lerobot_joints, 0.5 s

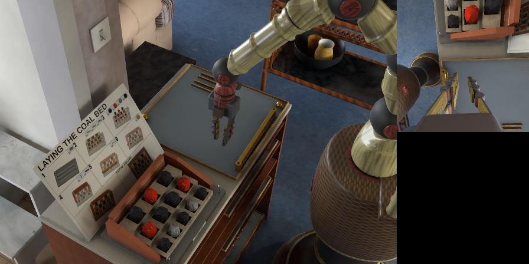R joints -3 6 35 100 1 39 -75, 529 28 131, 0 1 -100, 97 -23 0, 24. Torso joints 220. Base. Camera 297 1135 1369, 18 -65 -73, -96 -28 1
{"j1.pos": -2.7, "j2.pos": 5.9, "j3.pos": 34.9, "j4.pos": 100.2, "j5.pos": 1.2, "j6.pos": 38.5, "j7.pos": -74.8, "grip.pos": 18, "t1.pos": 219.7, "forward.pos": 0.0, "left.pos": 0.0, "turn_left.pos": 0.0}

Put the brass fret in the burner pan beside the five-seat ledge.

{"j1.pos": 9.3, "j2.pos": -1.9, "j3.pos": 37.9, "j4.pos": 110.2, "j5.pos": 0.8, "j6.pos": 34.0, "j7.pos": -87.1, "grip.pos": 18, "t1.pos": 219.7, "forward.pos": 0.1, "left.pos": 0.0, "turn_left.pos": 0.0}
